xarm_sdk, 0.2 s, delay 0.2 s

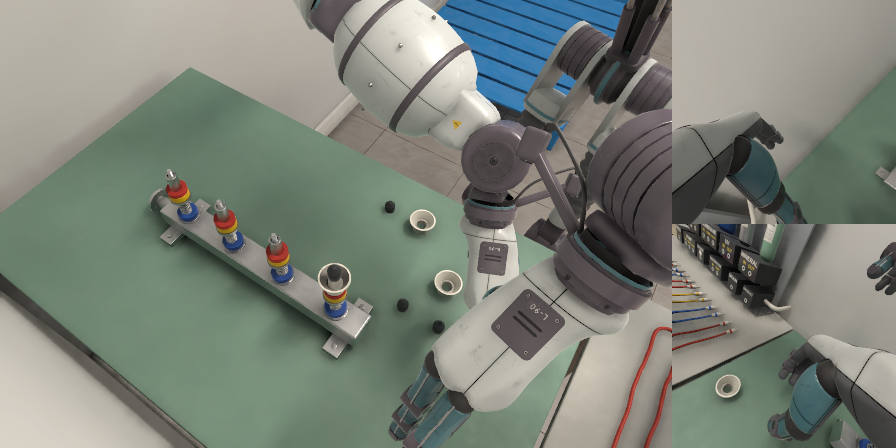R 557 185 111, -4 6 -100, 79 61 0, 60, tips 21 16 153, 34 97 155, 9 97 154. L 730 242 323, 0 0 -100, -100 0 0, 119, tips 21 13 152, 30 -130 154, 6 -130 154. Base. Camera 900 271 794, -35 -43 -83, -77 64 -2
right.set_servo_cartesian([556.9, 184.8, 111.4, 180.0, -4.1, 127.5])
right.set_gripper_position(430)
right.move_thumb(21.3, 16.4, 153.4)
right.move_index(33.7, 96.9, 154.6)
right.move_middle(8.7, 97.2, 154.5)
left.set_servo_cartesian([729.6, 242.0, 322.6, 180.0, 0.1, -90.0])
left.set_gripper_position(850)
left.move_thumb(21.3, 13.5, 151.9)
left.move_index(30.0, -129.6, 153.6)
left.move_middle(5.8, -130.1, 154.5)
base.move(0.0, 0.0, 0.0)

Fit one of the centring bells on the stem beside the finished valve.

right.set_servo_cartesian([522.0, 241.3, 71.8, 179.9, 0.1, 127.4])
right.set_gripper_position(429)
right.move_thumb(21.3, 17.8, 153.4)
right.move_index(33.7, 97.2, 154.6)
right.move_middle(8.8, 97.6, 154.5)
left.set_servo_cartesian([729.4, 241.9, 322.6, 180.0, 0.0, -90.0])
base.move(-0.1, -0.1, 0.0)
